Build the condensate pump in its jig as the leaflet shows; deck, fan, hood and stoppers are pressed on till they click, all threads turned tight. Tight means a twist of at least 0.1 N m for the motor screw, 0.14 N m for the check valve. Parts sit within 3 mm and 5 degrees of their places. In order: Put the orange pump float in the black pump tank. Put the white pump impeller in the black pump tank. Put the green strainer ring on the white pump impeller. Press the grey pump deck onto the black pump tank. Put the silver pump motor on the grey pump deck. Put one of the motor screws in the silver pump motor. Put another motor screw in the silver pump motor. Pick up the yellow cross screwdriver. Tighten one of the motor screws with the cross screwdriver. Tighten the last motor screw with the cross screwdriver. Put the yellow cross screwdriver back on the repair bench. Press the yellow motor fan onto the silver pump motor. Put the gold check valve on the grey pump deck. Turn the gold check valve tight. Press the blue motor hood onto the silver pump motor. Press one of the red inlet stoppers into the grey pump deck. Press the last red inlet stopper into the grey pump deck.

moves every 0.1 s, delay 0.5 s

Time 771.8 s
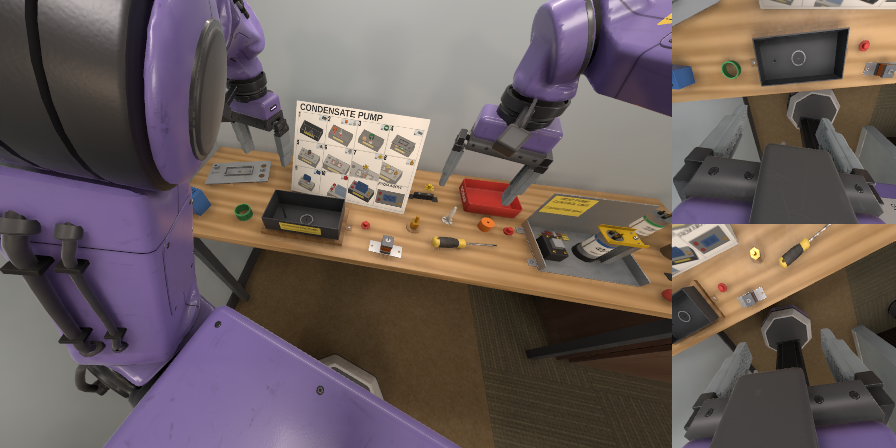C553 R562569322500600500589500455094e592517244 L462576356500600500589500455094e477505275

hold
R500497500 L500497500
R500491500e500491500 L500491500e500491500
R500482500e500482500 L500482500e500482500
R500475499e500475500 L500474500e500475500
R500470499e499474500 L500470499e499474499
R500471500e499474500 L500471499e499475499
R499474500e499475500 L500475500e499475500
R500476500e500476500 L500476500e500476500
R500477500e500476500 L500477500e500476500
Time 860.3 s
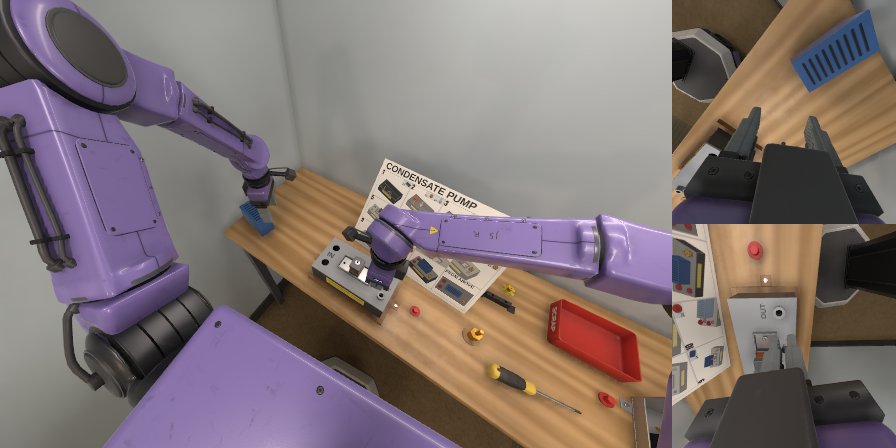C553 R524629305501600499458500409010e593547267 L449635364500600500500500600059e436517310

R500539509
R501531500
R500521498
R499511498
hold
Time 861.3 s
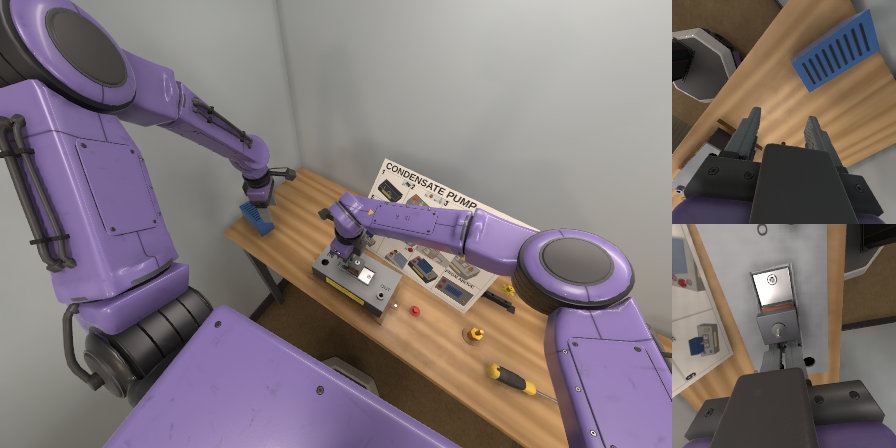C553 R509646327500600500444500417010e571563279 L449635364500600500500500600059e436517310

hold
hold
hold
R500500499
hold
R500502499
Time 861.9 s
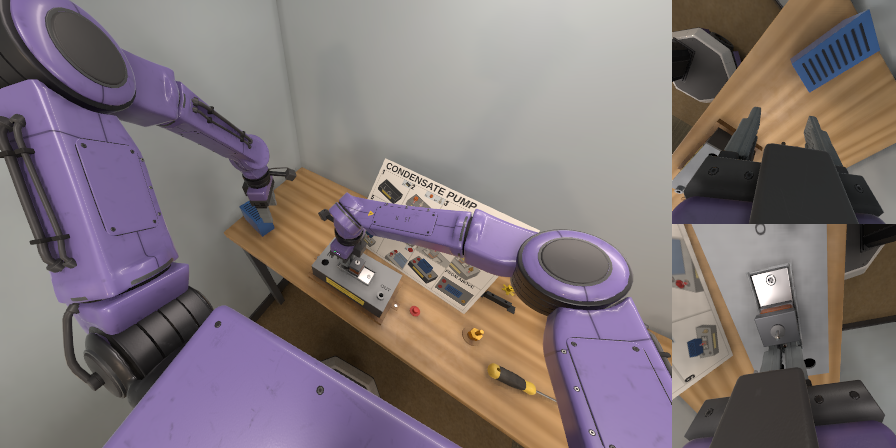C553 R509647327500600500443500418010e571563279 L449635364500600500500500600059e436517310

R500503500
R500504500
R501504500
hold
hold
hold
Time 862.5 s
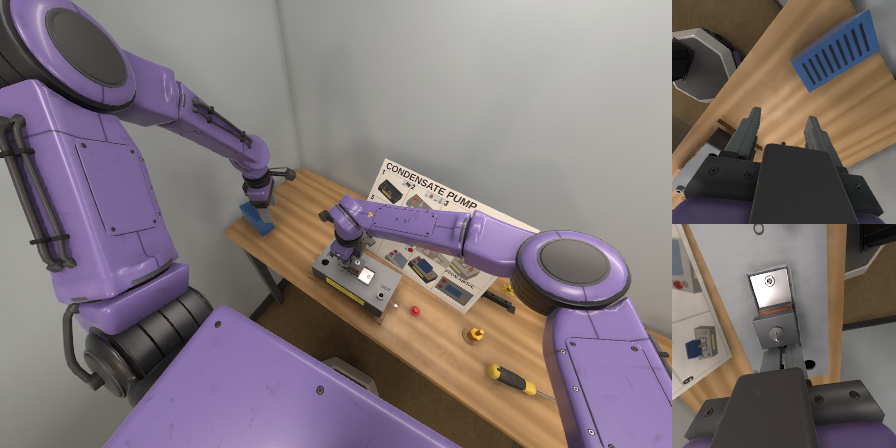C553 R509648327500600500443500418010e571563279 L449635364500600500500500600059e436517310

R500500500500500500510
R500500500500500500507
hold
hold
hold
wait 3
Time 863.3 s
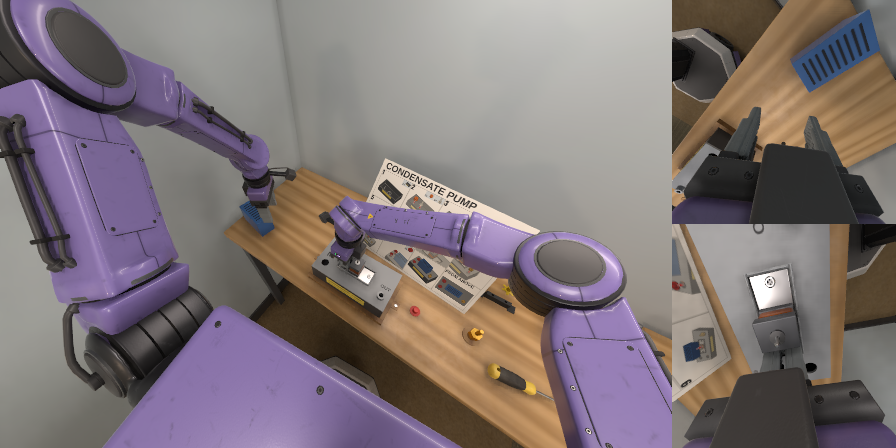C553 R509649327500600500443500418010e571564279 L449635364500600500500500600059e436517310

R500485499
R500470499
R500454500500502500500
R502447498500506500500
R510447492500517500500
R521455485500528500540
R533472477500535500540
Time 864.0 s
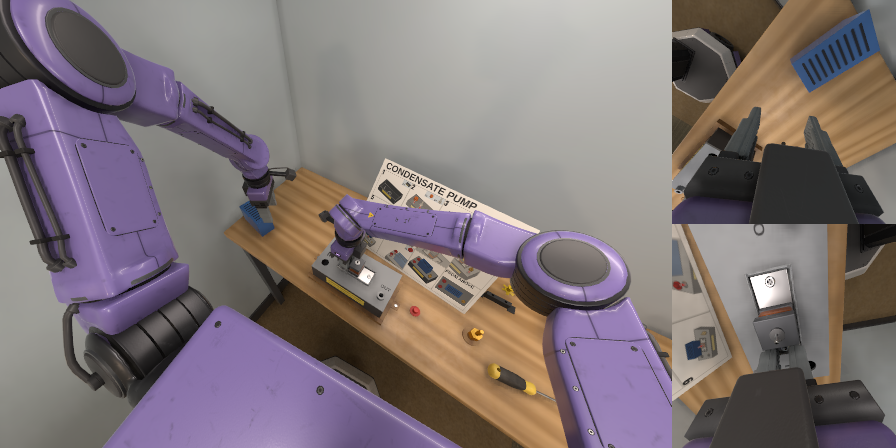C553 R509646327500600500443500418017e571563279 L449635363500600500500500600059e436517310

R542489471499536500540
R546503468499536500528
R547511467499536500500
R547515467499537500500
R547517467499537500500
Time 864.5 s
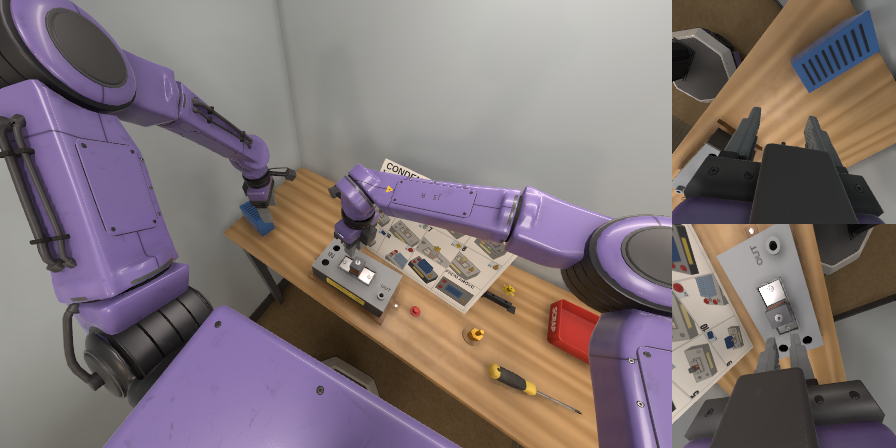C553 R514624323500600501425500434034e578550275 L449635363500600500500500600059e436517310

R547517466499537500500
R546518466499536499500
R546517467499536499500
R546517467499536500500
R546517467499537500500
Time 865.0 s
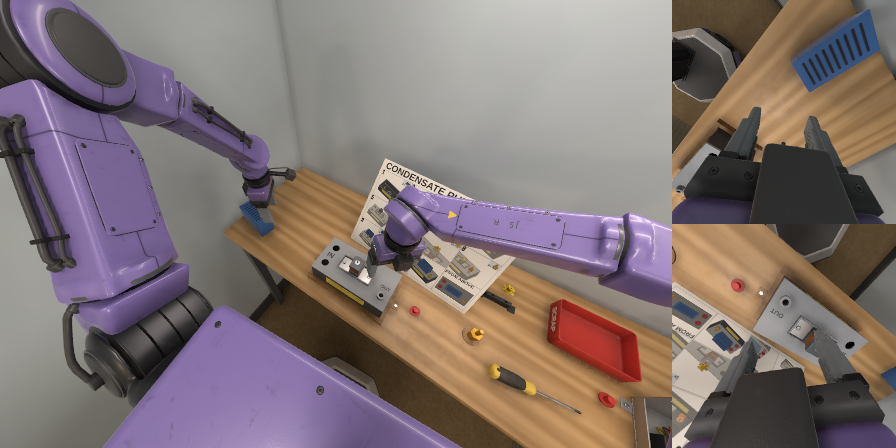C553 R535626309499600501401500487078e599548263 L449635364500600500500500600059e436517310

R546518466499537500500
R547517467499536499500
R547517467499536499500
R546517467499536500500
R546517466499537500500
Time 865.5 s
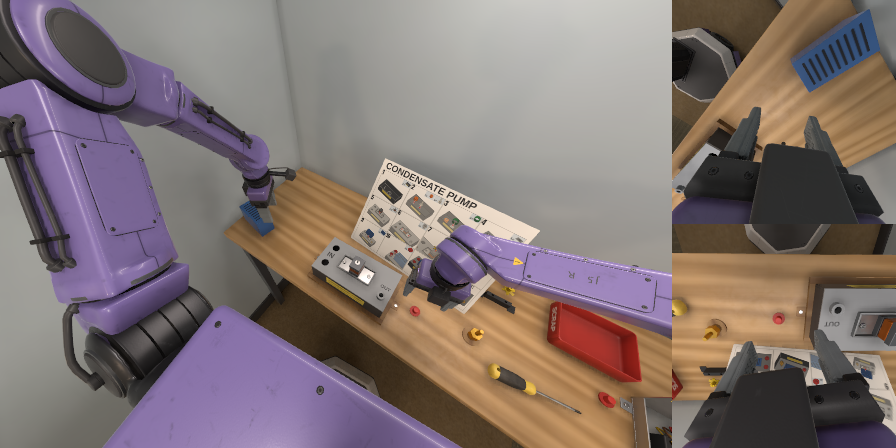C553 R557633294499600501410499545078e618551246 L449635363500600500500500600059e436517310

R546517466499537500500
R546517466499537499500
R546518467500536499500
R545519467499536499500
R544522468499536499500
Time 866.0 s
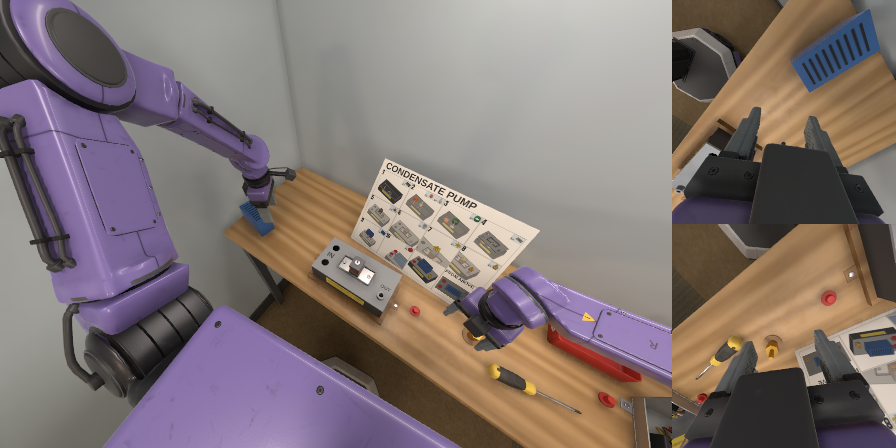C553 R578641279499600501450499587078e629558221 L449635364500600500500500600059e436517310

R541524470499535499500
R532527477499529499500
R521526485499521500500
R510518492499512499500
hold
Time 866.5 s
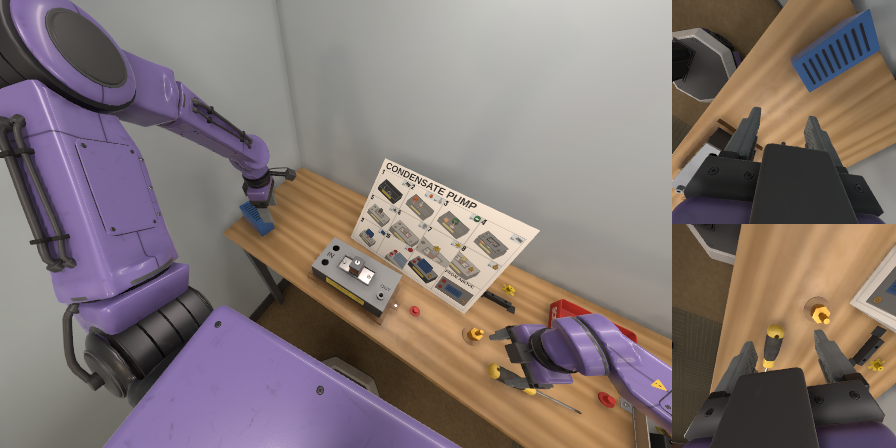C553 R600649264499600501507499600078e629569191 L449635364500600500500500600059e436517310

hold
hold
R500507501
R500514502501499501500
R500520501
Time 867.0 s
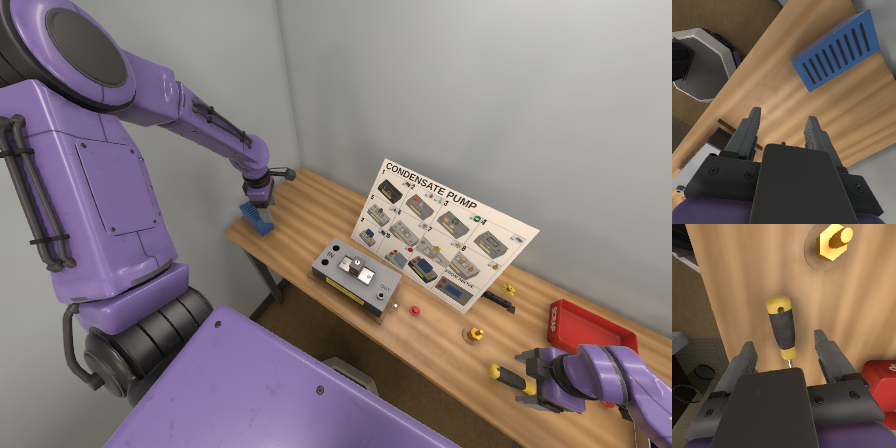C553 R611659256500600500543500590078e625575178 L449635364500600500500500600059e436517310

R500521500
R499517500500500500500
R499513500
R500507500
hold
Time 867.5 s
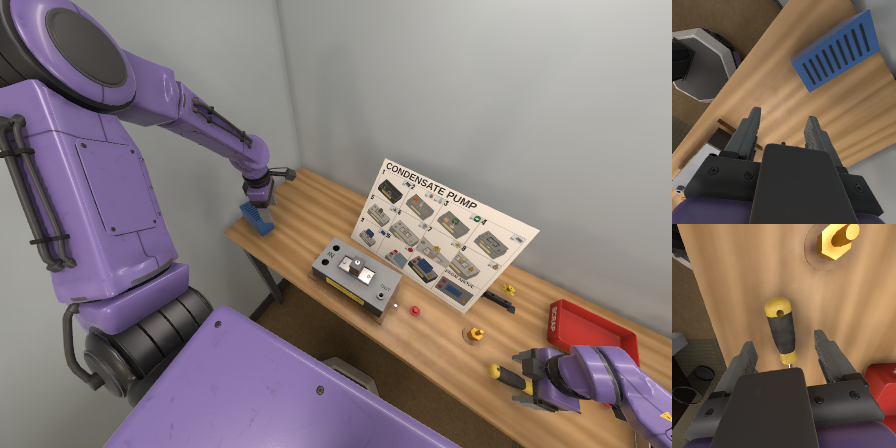C553 R611663256500600500542500591078e626575180 L449635364500600500500500600059e436517310

hold
hold
R500500500500500500460
R500500500500500500460
R500500500500500500460
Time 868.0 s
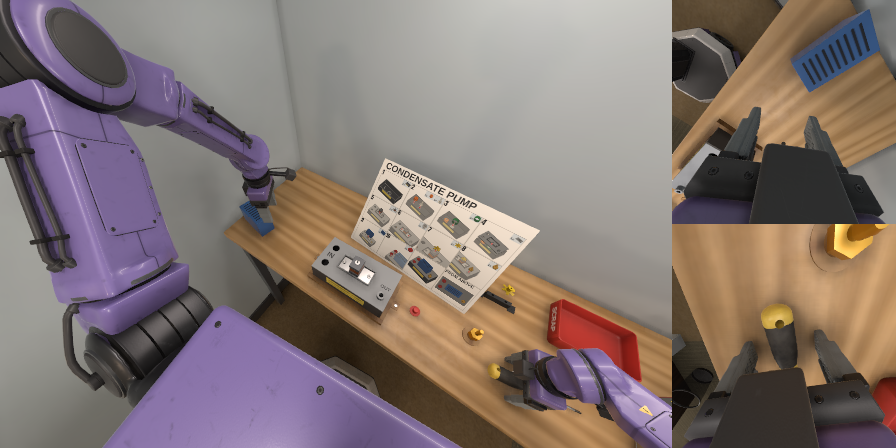C553 R611669256500600500542500591078e627574184 L449635364500600500500500600059e436517310

R500500500500500500460
R500499500500500500462
hold
hold
R499500500
hold
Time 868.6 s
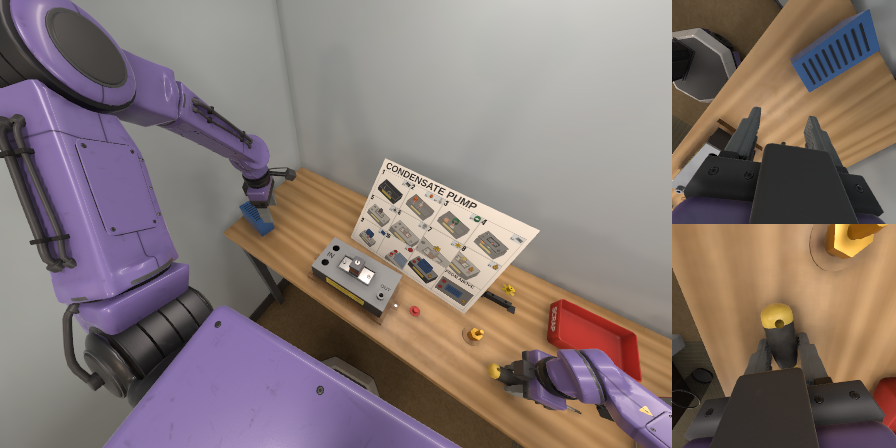C553 R611669256500600500542500591038e627574184 L449635364500600500500500600059e436517310

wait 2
R497486501502498503500 L510494491500504500496
R492471503504496508500 L521488482500508500500
R480459508507493517500 L533481472500512500500
R468456511509489526500 L539478466500514500500e510481477
R459455515510487531500 L543477464500516500500e509481474
R454455517510486533500 L544477464500516500500e509483474
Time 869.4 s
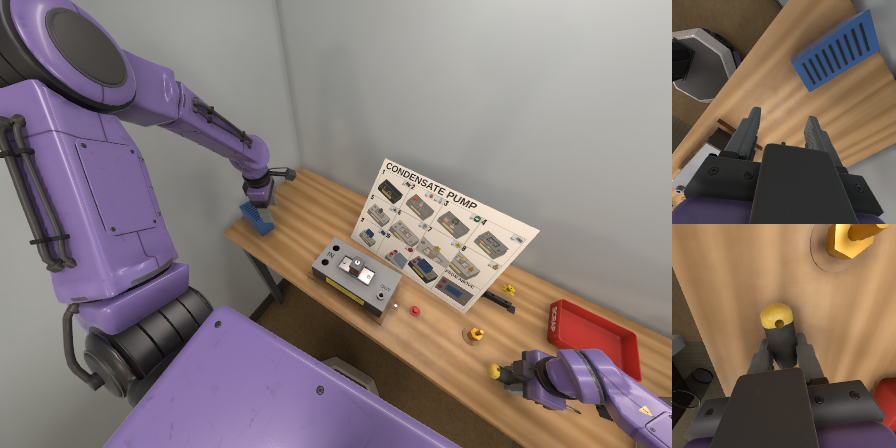C553 R611669256499600500542500591033e627574184 L449635364500600500500500600059e436517310

R452455517509486533500 L544477464499516500500
R452455517507486534500 L544477463499516500500
R452455516506487535500 L544476463499517500500
R453454515504487535500 L544476462499517499500e495494483
R454453514503487535500 L544476463499516499500e479501497
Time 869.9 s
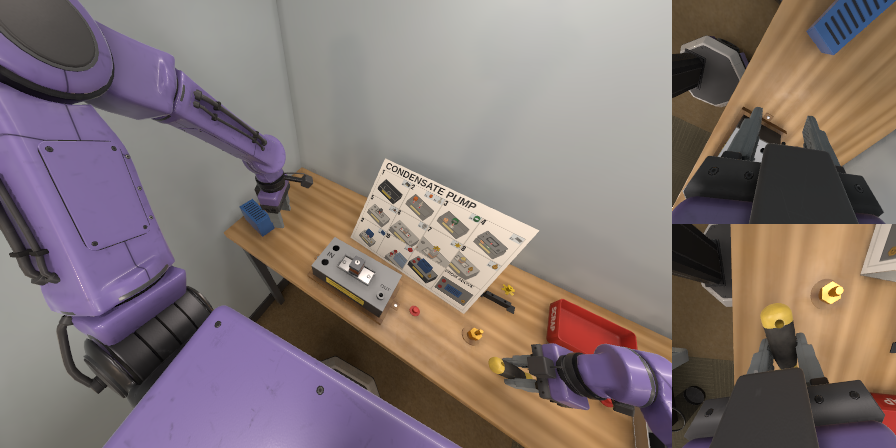C553 R600652260470595509530500595033e623577175 L463627352500600500518500598055e440509301

R454453514501487534500e512483546 L544476464499516499500e478504504
R454453514499487534500e509488550 L543476465499516499500e491502503
R457455513498487533500 L544476464499516500500e503500500
R465461511497489529500 L546476462499516500500e504502506
R474469508497492523500 L546476462499516499500e504506515
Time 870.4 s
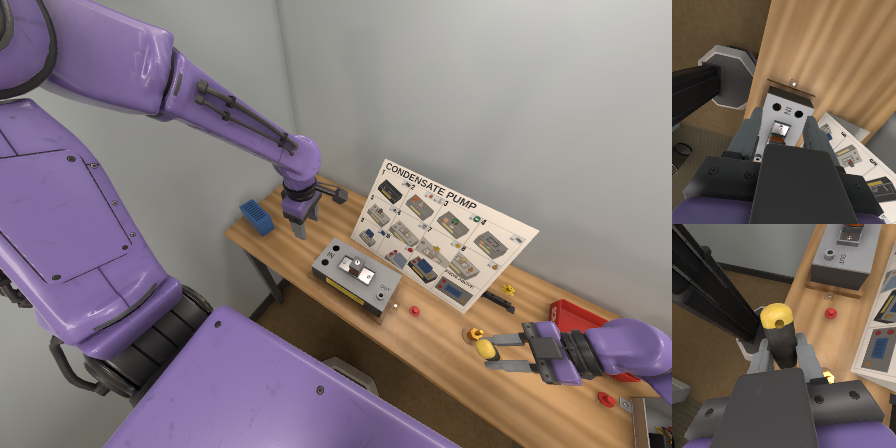C553 R577632267424564506508500600033e627572184 L484616334499600500544500590055e444503289

R484481505498496514500 L545476463499516499500e507507519
L544476463499516499500e514506516
L544475463499516499500e522503508
L546475462499516499500e528500500
L546475462499516499500e532499496
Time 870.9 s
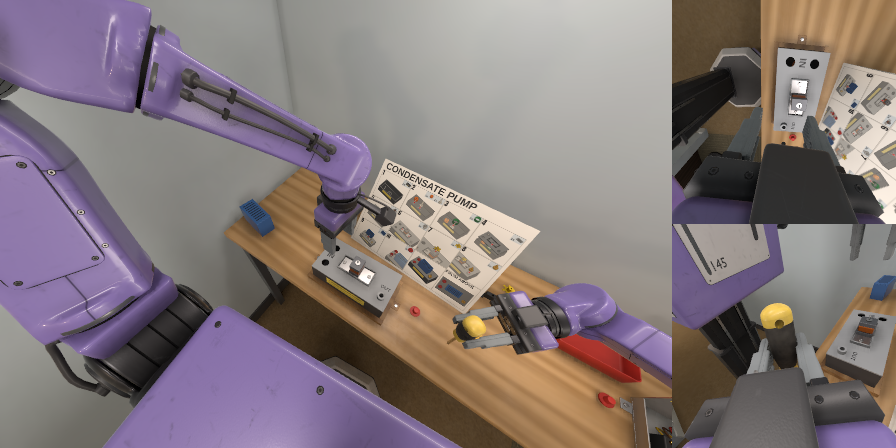C553 R558611273403518486486500599033e631566207 L505605317499600500566500575055e441503289

L546476462499517499500e534500494
L545476462499517499500e535501493
L544478463499516499500e537503492
L545483462499516499500e539505491
L544491464499515500500e540508490
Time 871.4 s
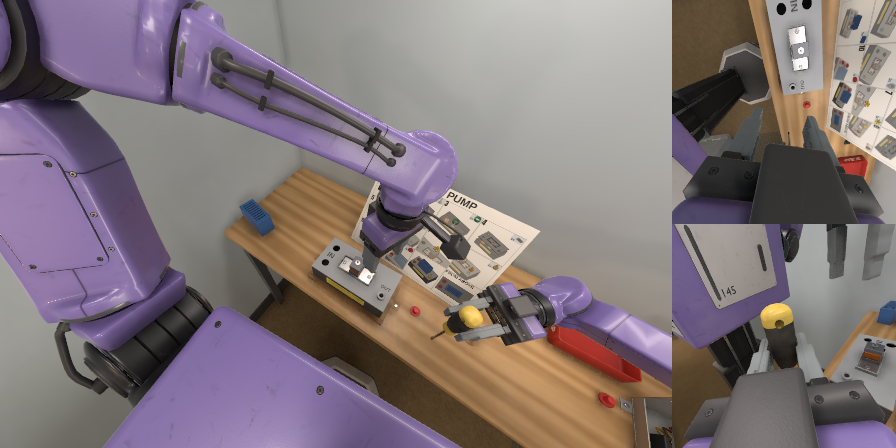C553 R554606274402506483482500598033e631566212 L525593300499600500583500556055e449505293

L534505472499513500500e534509494
L521515482500510499500e524509498
L509514492
L503506498
L500501500
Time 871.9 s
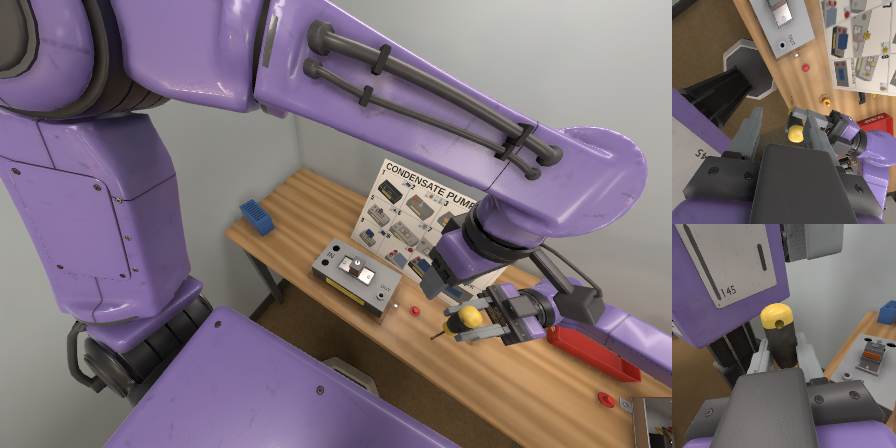C553 R554606274402506482482500598033e631566212 L546583282500600500595500532055e466505289

hold
hold
L501510501499501500500
L501520502
L500529502
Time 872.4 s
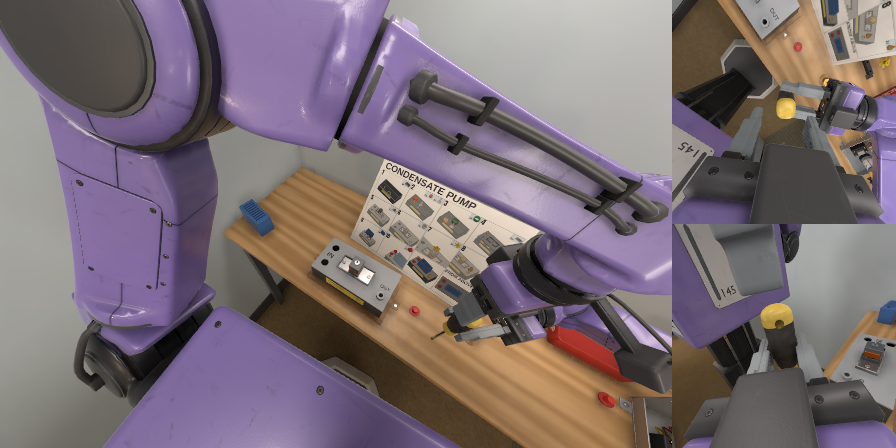C553 R554606274402506483482500598033e631566212 L556587274500600500598500518055e476508287

L500530501
L500527500
L500520499e506505504
L500511500
hold
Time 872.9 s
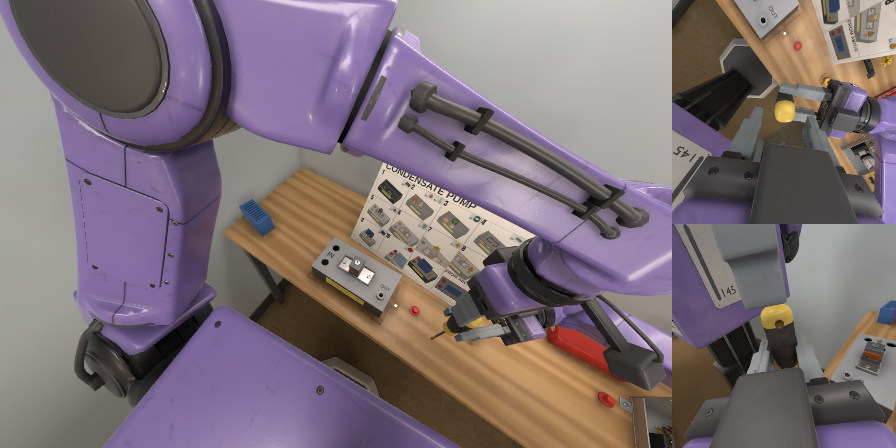C553 R554606274402506483482500598033e631566212 L556590275500600499599500517055e478509288

hold
hold
L499500500500500500460
L500500500500500500460
L500500500500500500462
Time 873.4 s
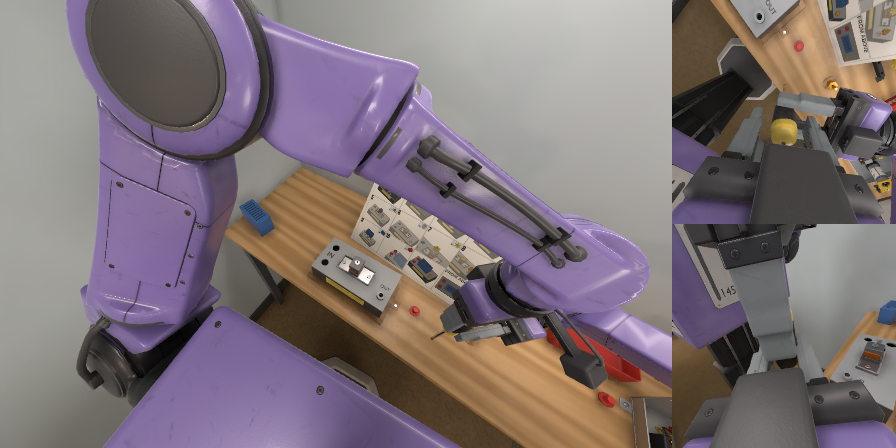C553 R554606274402506483482500598033e631566212 L556601275500600499599500517055e481512289

hold
hold
hold
R500500500500500500523
hold
